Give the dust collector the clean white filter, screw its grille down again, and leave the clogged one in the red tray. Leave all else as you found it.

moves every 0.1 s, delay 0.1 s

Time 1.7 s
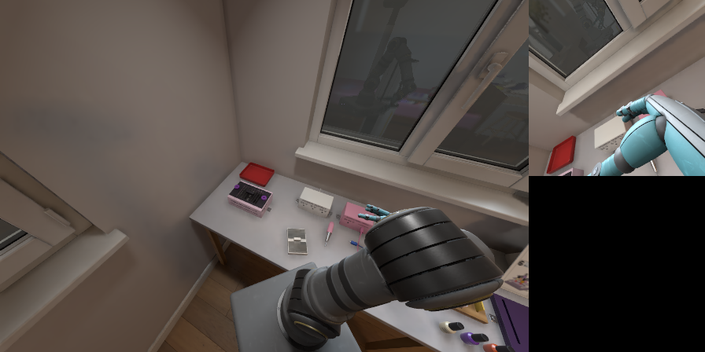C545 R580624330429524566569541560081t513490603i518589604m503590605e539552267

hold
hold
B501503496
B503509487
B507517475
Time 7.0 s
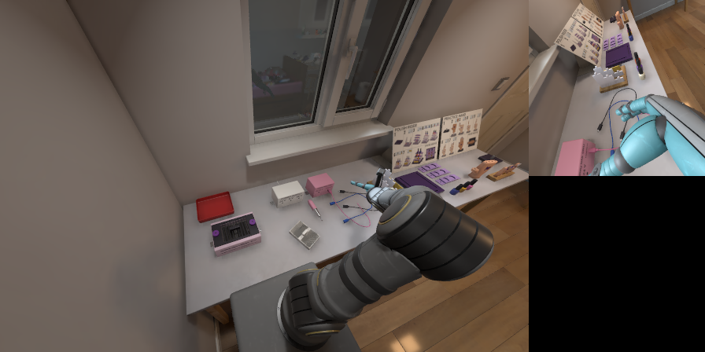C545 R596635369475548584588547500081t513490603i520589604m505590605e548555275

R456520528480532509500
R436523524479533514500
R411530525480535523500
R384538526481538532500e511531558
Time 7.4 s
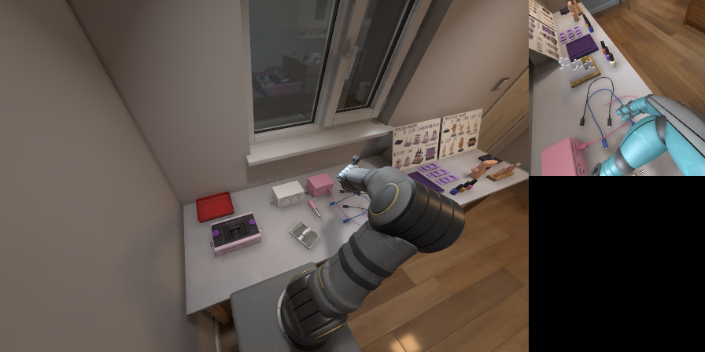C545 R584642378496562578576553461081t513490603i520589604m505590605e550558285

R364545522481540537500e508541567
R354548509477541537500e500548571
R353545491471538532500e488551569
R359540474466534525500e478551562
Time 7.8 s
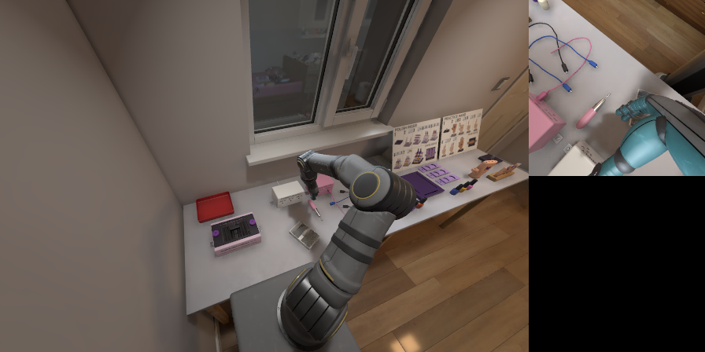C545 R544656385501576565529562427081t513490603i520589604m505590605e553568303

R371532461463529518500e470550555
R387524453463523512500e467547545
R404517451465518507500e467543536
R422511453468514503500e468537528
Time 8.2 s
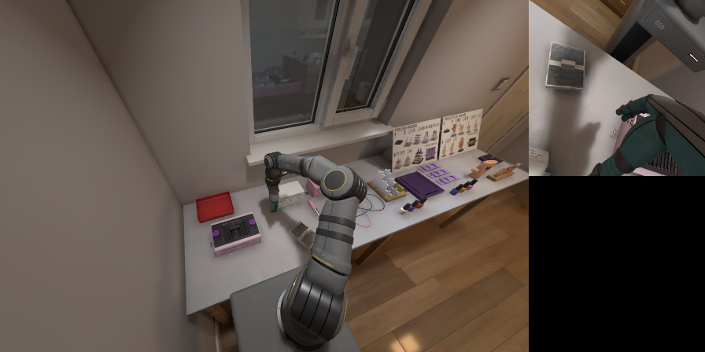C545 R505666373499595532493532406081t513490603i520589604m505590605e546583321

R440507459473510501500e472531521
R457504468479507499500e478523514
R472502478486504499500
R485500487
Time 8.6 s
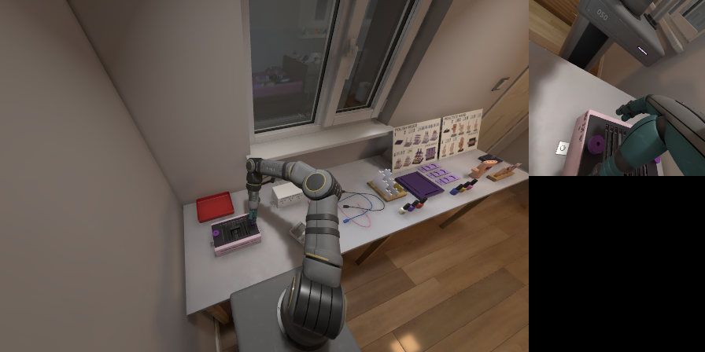C545 R486669360500600505482505402081t513490603i520589604m505590605e537593329

hold
hold
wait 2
R501504501t500504501i500492501m500495500
R501509501t500510501i500487501m500489500e503510502
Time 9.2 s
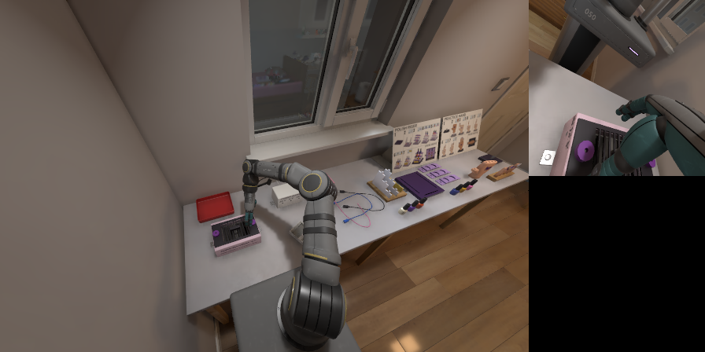C545 R484669358500600500481500402081t513490603i520589604m505590605e535595330

R501513501t500511501i500486501m500488500e504514503
R501514501t500513500i500489500m500488500e504516504
R501514501t500512500i500489500m500488500
R501514501t500512500i500496500m500489500
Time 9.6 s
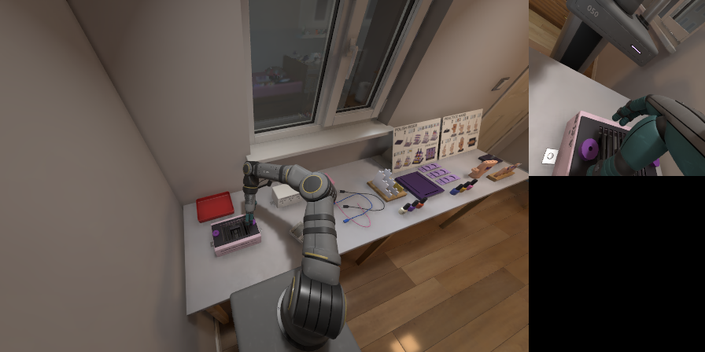C545 R484672358500600500481500402062t513501605i520574606m505577605e536598331

R501515502t500506500i500496500m500495500
R501515502t500504500i500497500m500496500
R500514501t500503500
R500514501t500501500
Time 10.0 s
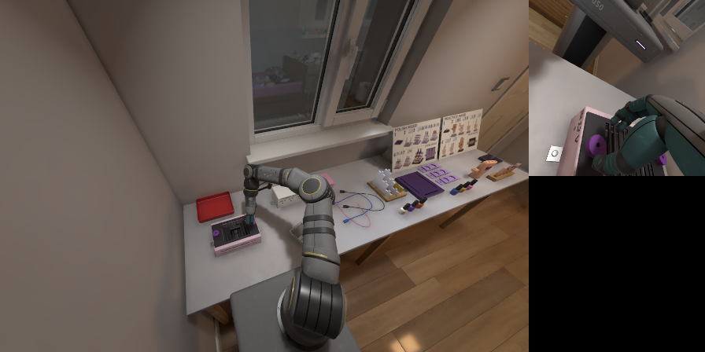C545 R484677359500600500481500402044t513511605i520567606m505568605e536602332

R500514500t500504500i500497500m500497500
R501514501t500510499i500494499m500494499
R501513500500501500500t500504500i500495500m500495500
R500512500t500504500i500495500m500495500
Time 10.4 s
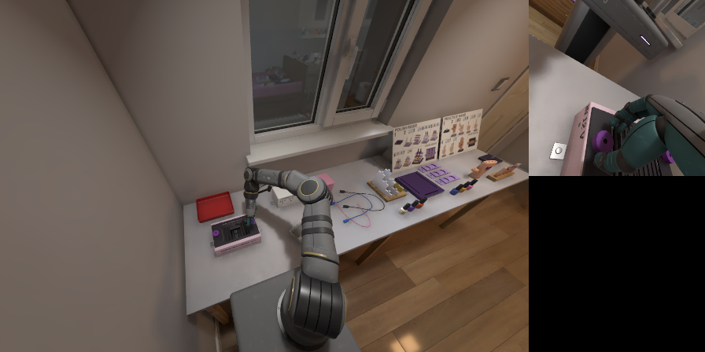C545 R484681359500600500481500402036t513515604i520563605m505564605e535604332

R500508500t500503500i500496500m500496500
Ri500495500m500495500
Rt500504500i500495500m500495500
Rt500504500i501500500m500501500
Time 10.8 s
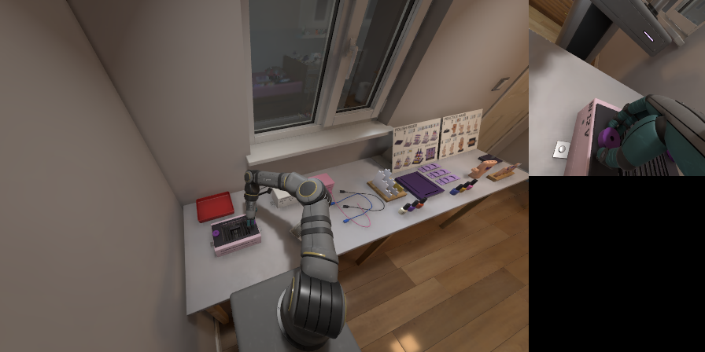C545 R484684359500600500480500402026t513520604i520558605m505559605e535606332

Rt500499500i500499500m500499500
Rt500506499i499495499m500496499
Rt501513496i499491497m500491497
Rt502518494i499489497m500490496
hold
Rt502517495i498489498m500491497
R501500500500496500500i498489497
R501500500500476500500
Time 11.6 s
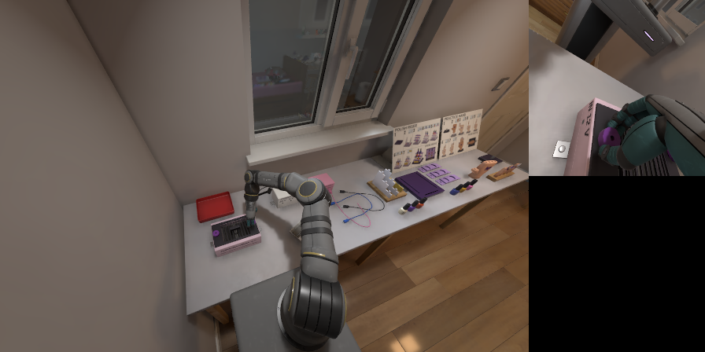C545 R484684359500600500480500402021t513523604i521557605m505557605e535606333

R501500500500454500500
R501500501500435500500
R501500501500426500500
R500500501500423499500
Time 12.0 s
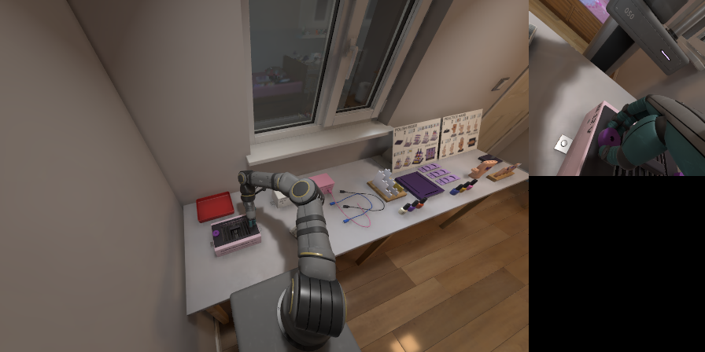C545 R484684359500600500516500401021t513523604i520556605m505556605e528606333

R500500501500422499500
R501499501500422499500
R501500501500422499500
R501500501500422499500e504473493
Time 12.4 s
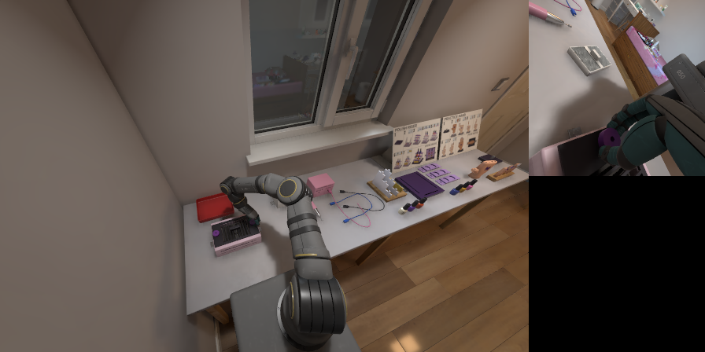C545 R484684359500600500583501444021t512523604i520556605m505556605e520603333

R501500501500422499500
R501500501500422499500
R501500501500421500500e524467488
R501500501500421500500
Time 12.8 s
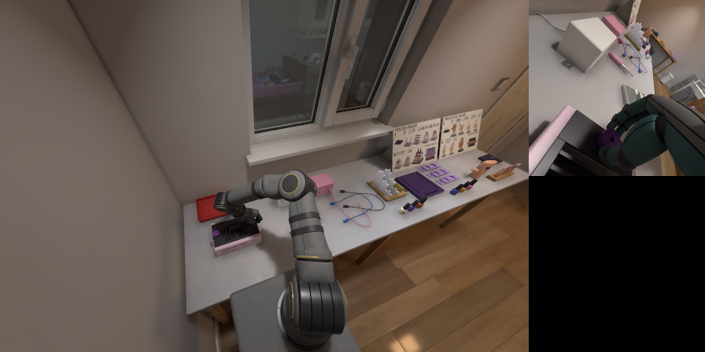C545 R484684359500600500597500524021t512522604i520555605m505556605e521593331

R501500500499421500500t504519494i499492498
R501500500500422499500e538469480
R501500500500422499500
R501500500500422500500e543477477
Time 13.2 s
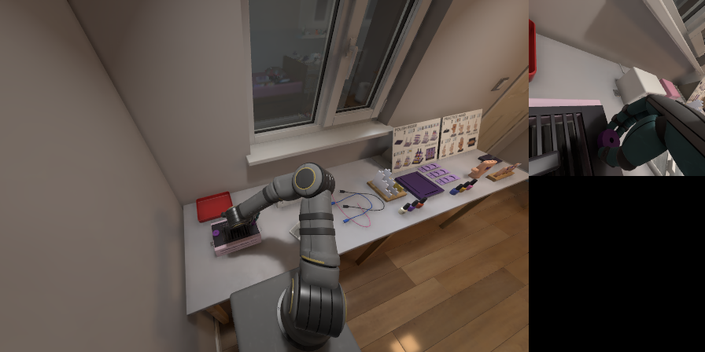C545 R484684359500600500548500588021t513521604i520554605m505555605e530583326

R501500500499422500500t502520494i499493498m500495498
R501500500499422500500
R501500499500421500500
R501500499500421500500
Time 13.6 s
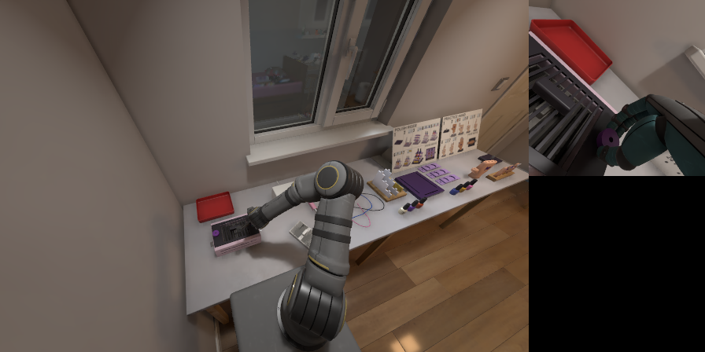C545 R483684359500600500467500595021t514521604i520555605m505554605e541577319

R502500500500421500500
R502500500499421500500e505516510
R502500500499422500500t500520494
R502500500499422500500
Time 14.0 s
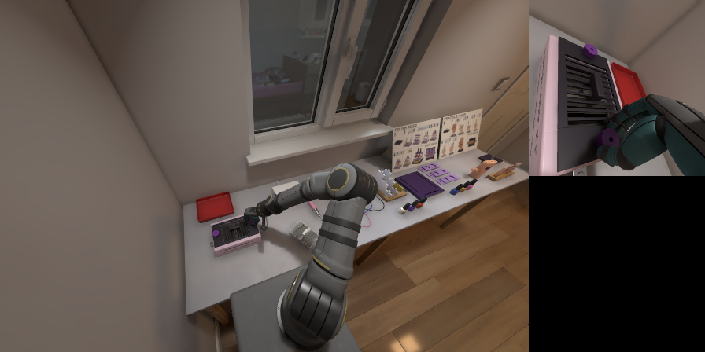C545 R483684359501600501408500539021t514521604i520555605m505555605e547578317

R502500500499422500500
R502500501499422500500
R502500501498422499500
R501499501499422499500
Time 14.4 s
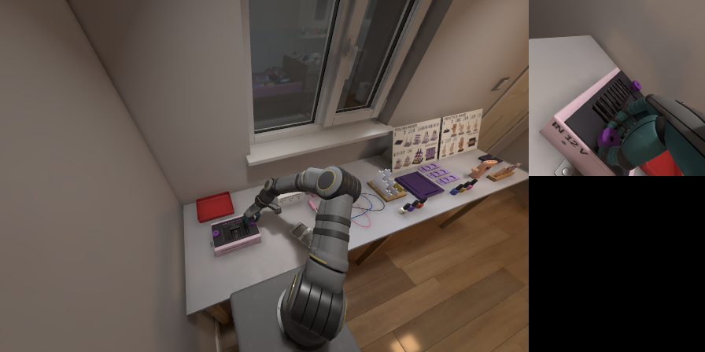C545 R483684359500600501409500458021t513522604i520556605m506556605e543587324

R501499501499422499500
R501499501499422499500t502518494i498490497m499492497
R501499501499426499500t502514496i499493498m499493498
R501499501499443499500t501505499i500497499m500498499
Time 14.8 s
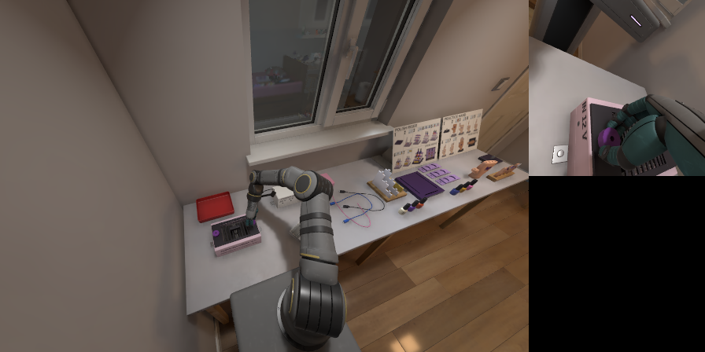C545 R484684359499600501471501404021t512523604i520556605m505557605e530596331

R501499500499463499500t500499500i500501500m501500500
R501499500500481499500t500499500i500501500m501501500
Rt500498500i500502500m501502500
Rt500498500i500503500m500503500
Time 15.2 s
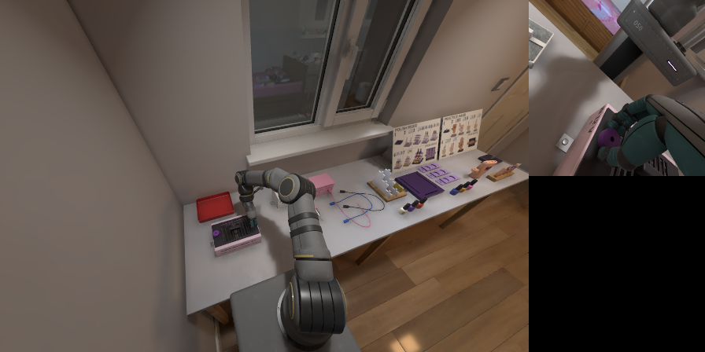C545 R484684359500600500521500402024t512521604i521558605m505558605e521599332

Rt500494500i500506500m500506500
R500500500t501492500i500507500m500508500
Rt501494500m500505500
Ri499503500
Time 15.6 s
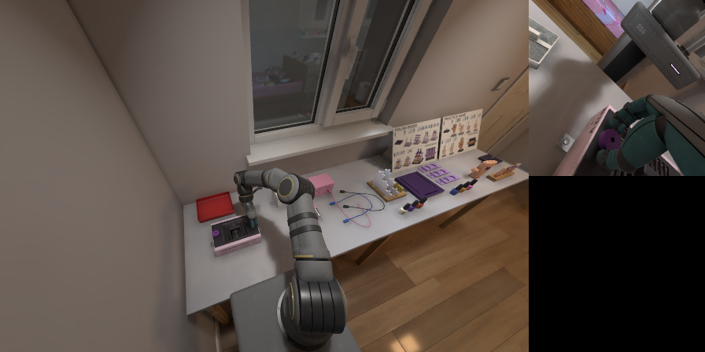C545 R484684359500600500524500403035t512516604i521563605m505564605e520599332

R500500500500505500500t500499500
R500500500500524500500
R500500500500546500500
R501499500500563501500
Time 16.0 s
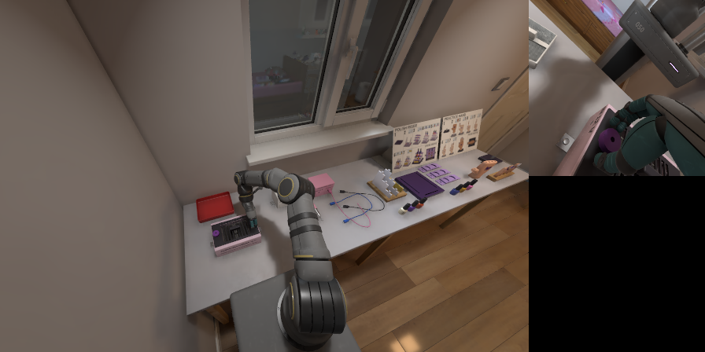C545 R484684359500600500518500402040t513513604i520566605m505566605e521599332

R501499500500571501500
R501499500500573501500
R500499500500574501500
R500499500499575501500
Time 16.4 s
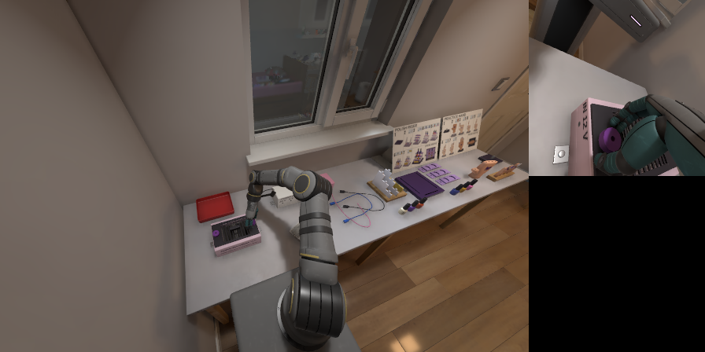C545 R484684359500600501452501412040t513513604i520566605m505566605e533595330

R500499500499576501500
R501499501499576501500
R502500501500575501500
R502500500500575500500
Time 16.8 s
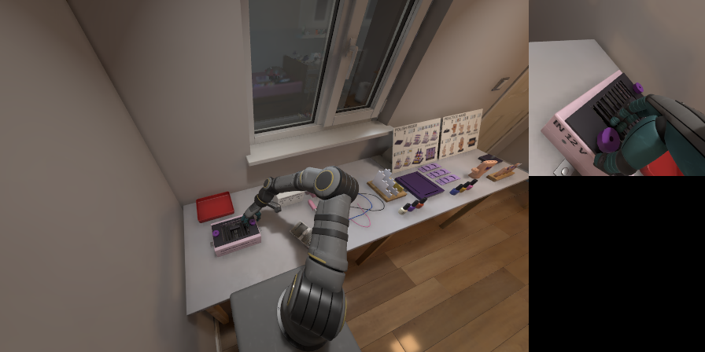C545 R483684359500600500404500472040t513513604i520566605m505566605e544585323

R502500500500575500500
R502500500500575500500
R502500500500575500500e493490495
R502500499501575500500
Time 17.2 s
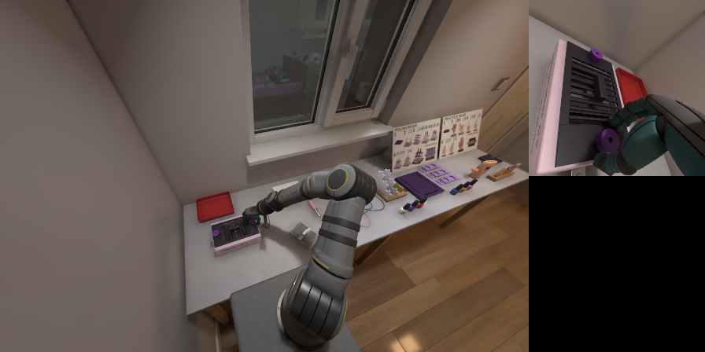C545 R483684359500600499413500549040t513513604i520566605m505566605e547577317

R502500499501575499500
R503500499500574499500e470508516
R502500499500574499500
R502500498500574499500e463521522
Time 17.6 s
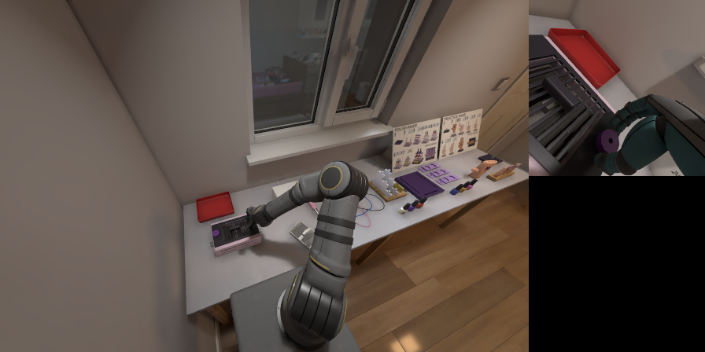C545 R483684360499600500474500597040t513513604i520566605m505566605e541577319

R501500498500575499500
R500500497500575498500
R499499497499575499500e463531519
R499499497499574499500
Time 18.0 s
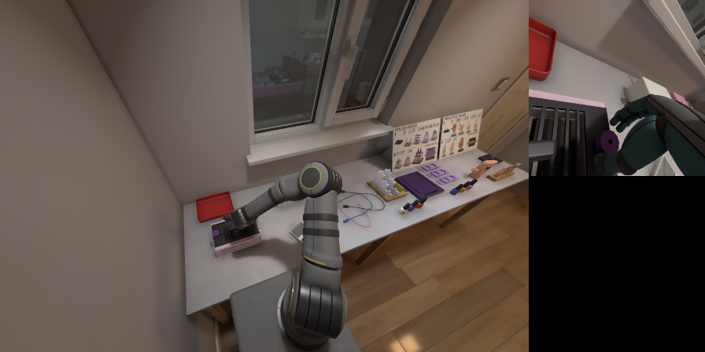C545 R484684360499600500550500586040t513513604i520566605m505566605e530583325

R499500498499574499500
R499500499499574499500e478536513
R499500499499574499500
R500500499499574500500
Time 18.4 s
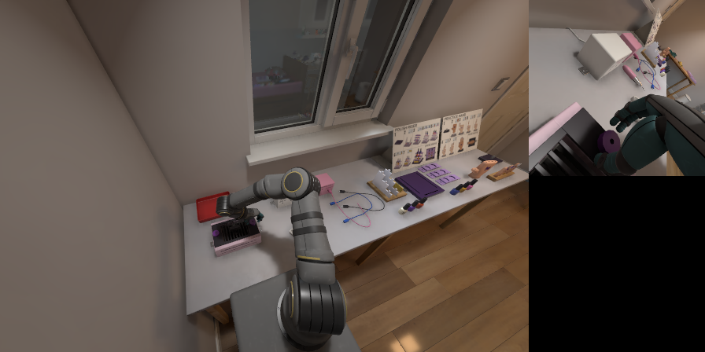C545 R484684359499600500597501525040t513513604i520566605m505566605e522593330

R500500499500574500500
R500500499500574500500
R500500500500574500500t500504500i500496500m500496500
R501500500499574500500t500505500i500495500m500495500
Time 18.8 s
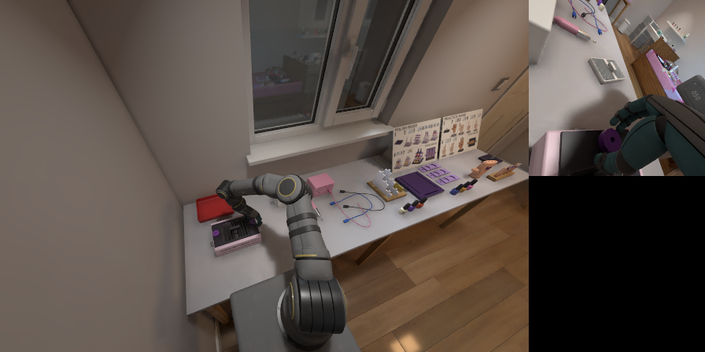C545 R484684359500600501586501449040t513513604i520566605m505566605e519602333

R501500501499574500500t500505500i500495500m500495500
R501499501499574500500t500504500i500495500m500495500
R501499501500569500500t500504500i500495500m500495500
R501499500500550500500t500504500i500495500m500495500
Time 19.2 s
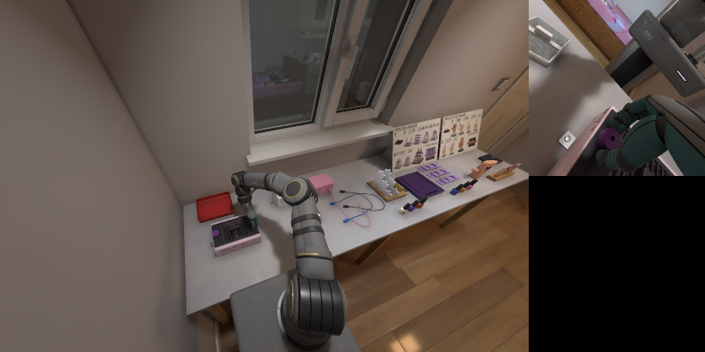C545 R484684359500600500524500403030t513518604i520560605m505560605e526606333

Rt500504500i500494500m500494500
R500499500500512501500t500504500i500499500m500499500
Rt500504500m500500499
R500500501500501501500t500504499i500496499m500495498
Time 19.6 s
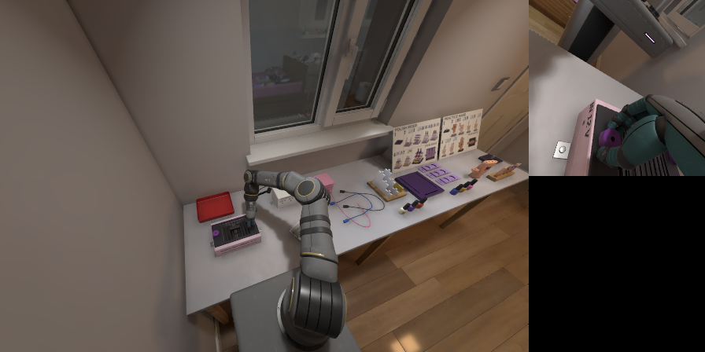C545 R484684359501600500481500402023t513521605i520556606m506557606e534605333

Rt501510497i499491498m499491497
R500500500500494500500t501517495i498488497m499487496
R500500501500474500500t501517495
R500500501500452500500t501518495i498489497
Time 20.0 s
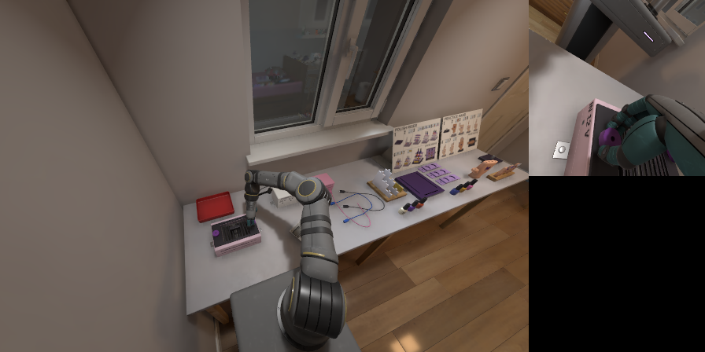C545 R484684359500600500480500402020t513523604i520555606m505557606e534605333

R499499501500434500500t501518494
R499499501500425500500
R499499501500422499500e471491497
R500499500500420499500
